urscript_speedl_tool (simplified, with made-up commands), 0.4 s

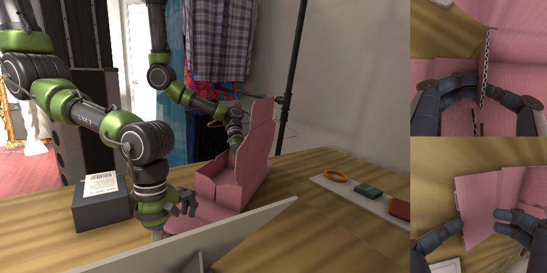R -35 350 376, 40 82 41, 38 -56 74, 42, tips 0 -31 129, 12 29 131, -12 29 130. L 199 357 677, 51 75 -42, -58 -6 -81, 0, tips 0 8 129, 12 -7 129, -12 -8 130. Base. Camera 1174, 1 32 95, 100 -4 0

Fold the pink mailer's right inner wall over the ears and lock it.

right: speedl(in_tool([0.000, 0.005, 0.004, 0.00, 0.00, 0.00]), a=5)
right: rq_move(193)
right: set_thumb([0.000, 0.003, 0.000])
right: set_index([0.000, 0.000, 0.000])
right: set_middle([0.000, 0.000, 0.000])
left: speedl(in_tool([0.000, 0.001, 0.000, 0.00, 0.00, 0.00]), a=5)
left: rq_move(255)
left: set_thumb([0.000, 0.000, 0.000])
left: set_index([0.000, 0.000, 0.000])
left: set_middle([0.000, 0.000, 0.000])
set_base([0.000, 0.000, 0.000])
